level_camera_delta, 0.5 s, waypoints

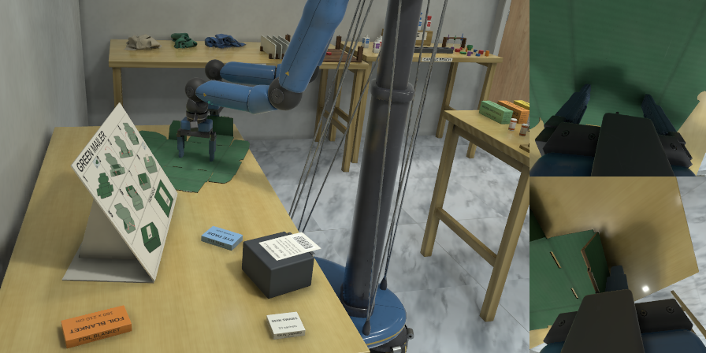R -147 647 1842, 1 100 3, 15 -3 99, 0. L -185 656 1601, 0 100 1, 99 0 -16, 94. Base. Camera 671, 3 41 91, 100 -6 0

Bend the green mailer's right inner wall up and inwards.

R501508500498501501501 L499501498529500495500 B500500500
